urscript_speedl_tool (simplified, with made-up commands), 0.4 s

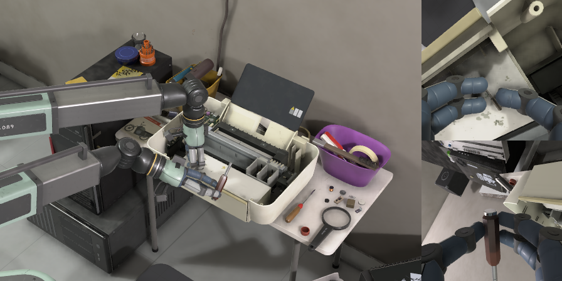R 14 1285 1234, 90 42 -13, -9 47 88, 11, tips 0 -15 144, 12 13 146, -12 14 146. L -49 1395 1447, -4 100 -9, -28 8 96, 8, tips 0 13 129, 12 -12 130, -12 -13 130. Camera 1964, 0 67 74, 100 0 0

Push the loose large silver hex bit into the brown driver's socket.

right: speedl(in_tool([0.000, 0.000, 0.000, 0.00, 0.00, 0.00]), a=5)
right: rq_move(255)
right: set_thumb([0.000, 0.000, 0.000])
right: set_index([0.000, 0.000, 0.000])
right: set_middle([0.000, 0.000, 0.000])
left: speedl(in_tool([-0.001, 0.002, 0.001, 0.00, 0.00, 0.00]), a=5)
left: rq_move(255)
left: set_thumb([0.000, -0.006, 0.001])
left: set_index([0.000, 0.012, 0.000])
left: set_middle([0.000, 0.008, 0.000])
